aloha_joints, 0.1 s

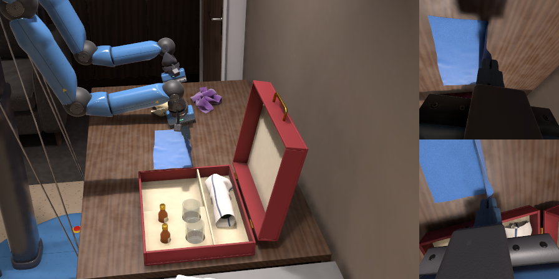R joints -1 15 85 14 -87 -90, 581 -155 146, 22 24 -95, 97 0 23, 1. L joints -5 16 85 13 -86 94, 579 124 147, 22 -25 -94, 97 0 22, 2. Torso joints 813. Base. Camera 431 -1816 1172, 12 84 -53, 99 -13 1
[-0.082, 0.273, 1.478, 0.230, -1.507, 1.638, 0.02, -0.017, 0.270, 1.481, 0.237, -1.519, -1.567, 0.01, 0.813, 0.000, 0.000, 0.000]

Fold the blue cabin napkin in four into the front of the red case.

[-0.084, 0.186, 1.544, 0.231, -1.412, 1.607, 0.00, -0.023, 0.174, 1.559, 0.230, -1.423, -1.576, 0.00, 0.813, 0.000, 0.000, 0.000]
